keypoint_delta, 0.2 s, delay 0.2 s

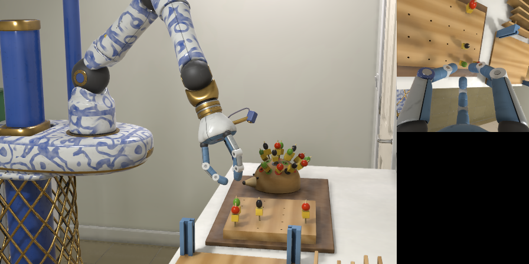R 75 377 1319, 32 88 -36, -52 -15 -84, 26, tips 0 -21 146, 18 10 146, -18 11 146. Base. Camera 503, 0 20 98, 100 1 0

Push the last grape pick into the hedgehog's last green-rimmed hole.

R503516486499502504495500496t500500501i500500500m500500500 B500500500
